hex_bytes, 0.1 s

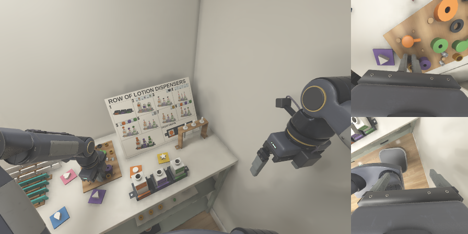R 261 385 214, 0 100 0, 99 0 17, 110. L -321 675 328, 0 100 0, 14 0 99, 11. Base. Camera 697, 0 69 72, 100 0 0

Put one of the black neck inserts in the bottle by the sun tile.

800800800800800800000800800800800800800C98800800800
